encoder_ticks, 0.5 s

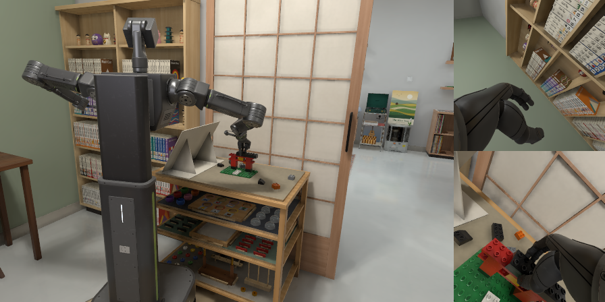R joints 37 69 -62 100 34 -48 63, 510 -388 124, 2 1 -100, 97 -26 1, 26, tips 12 19 104, 19 57 105, 5 57 104, -8 36 47, -18 35 43. L joints 38 108 -68 117 -15 -54 124, 439 601 345, 54 45 -71, -54 -45 -71, 41, tips 13 -12 104, 20 -66 105, 5 -66 105, -8 -33 55, -18 -33 50. Torso joints 771. Base. Camera -1158 -622 578, 95 19 -25, 20 -98 3
2471,2838,1346,3185,2439,1505,2765,26,12,19,104,19,57,105,5,57,104,-8,36,47,-18,35,43,2478,3275,1269,3383,1880,1432,3460,41,13,-12,104,20,-66,105,5,-66,105,-8,-33,55,-18,-33,50,771,0,0,2048

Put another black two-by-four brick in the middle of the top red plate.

2473,2844,1348,3196,2447,1496,2762,11,13,34,101,18,49,103,5,51,103,-9,36,47,-18,35,43,2478,3277,1269,3384,1880,1432,3461,41,13,-12,104,20,-66,105,5,-66,105,-8,-33,55,-17,-32,50,771,0,0,2048
